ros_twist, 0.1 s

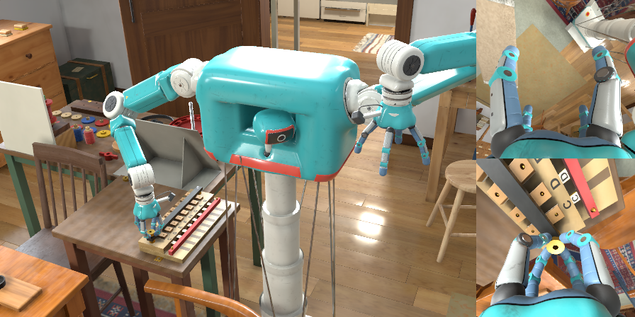R 211 -373 80, 0 0 -100, 98 17 0, 21, tips 0 -17 123, 17 0 123, 0 17 123, -17 0 123. L 269 379 559, 0 0 -100, 1 -100 0, 126, tips 0 73 123, 73 0 123, 0 -73 123, -73 0 123. Base. Camera 1318 573 1162, -76 -41 -50, -45 89 -6

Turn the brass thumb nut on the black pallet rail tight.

right_twist: {linear: {x: 0.001, y: 0.001, z: 0.004}, angular: {x: 0.03, y: 0.04, z: -2.16}}
right_gripper: {position: 0.006}
right_thumb: {thumb_x: 0.000, thumb_y: 0.000, thumb_z: 0.000}
right_index: {index_x: 0.000, index_y: 0.000, index_z: 0.000}
right_middle: {middle_x: 0.000, middle_y: 0.000, middle_z: 0.000}
right_ring: {ring_x: 0.000, ring_y: 0.000, ring_z: 0.000}
left_twist: {linear: {x: 0.000, y: 0.000, z: 0.000}, angular: {x: 0.00, y: 0.00, z: 0.00}}
left_gripper: {position: 0.126}
left_thumb: {thumb_x: 0.000, thumb_y: 0.000, thumb_z: 0.000}
left_index: {index_x: 0.000, index_y: 0.000, index_z: 0.000}
left_middle: {middle_x: 0.000, middle_y: 0.000, middle_z: 0.000}
left_ring: {ring_x: 0.000, ring_y: 0.000, ring_z: 0.000}
cmd_vel: {linear: {x: 0.000, y: 0.000}, angular: {z: 0.00}}
